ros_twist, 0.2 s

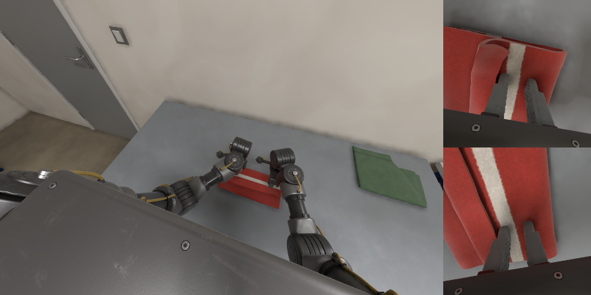R 495 -98 824, -5 -7 -100, 100 -1 -5, 19. L 490 93 823, -5 7 -100, 100 -1 -5, 23. Base. Head 20 54. Camera 119 25 1553, 55 20 -81, 34 -94 0

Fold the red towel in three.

right_twist: {linear: {x: -0.033, y: 0.003, z: 0.000}, angular: {x: 0.00, y: -0.05, z: 0.00}}
right_gripper: {position: 0.038}
left_twist: {linear: {x: -0.027, y: 0.001, z: 0.002}, angular: {x: 0.01, y: -0.02, z: 0.00}}
left_gripper: {position: 0.038}
cmd_vel: {linear: {x: 0.000, y: 0.000}, angular: {z: 0.00}}
head: {pan: 0.00, tilt: 0.00}
